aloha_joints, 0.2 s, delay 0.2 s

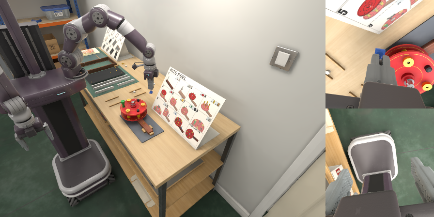R joints -17 18 30 119 0 13 17, 335 -104 99, 0 0 -100, 0 -100 0, 94. L joints 49 28 23 82 -1 47 -8, 350 523 177, 0 1 -100, 65 -76 -1, 4. Torso joints 725. Base. Camera 1119 36 755, -62 46 -64, 60 80 0
[0.853, 0.483, 0.409, 1.431, -0.010, 0.812, -0.142, 0.04, -0.299, 0.323, 0.516, 2.075, -0.005, 0.228, 0.304, 1.00, 0.725, 0.000, 0.000, 0.000]

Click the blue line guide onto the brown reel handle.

[0.607, 0.487, 0.416, 1.434, 0.007, 0.799, 0.708, 0.00, -0.299, 0.322, 0.517, 2.076, -0.003, 0.228, 0.302, 1.00, 0.725, 0.000, 0.000, 0.000]
